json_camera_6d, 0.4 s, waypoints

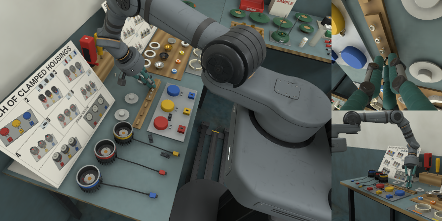R -63 -118 966, 44 42 79, -86 45 24, 11. Base. Camera 1521, 10 -62 -78
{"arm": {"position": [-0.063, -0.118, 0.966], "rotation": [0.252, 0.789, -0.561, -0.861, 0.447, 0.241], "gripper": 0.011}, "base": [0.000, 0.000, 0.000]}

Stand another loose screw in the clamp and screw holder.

{"arm": {"position": [-0.063, -0.117, 0.967], "rotation": [0.251, 0.791, -0.557, -0.857, 0.450, 0.253], "gripper": 0.008}, "base": [0.000, 0.000, 0.000]}
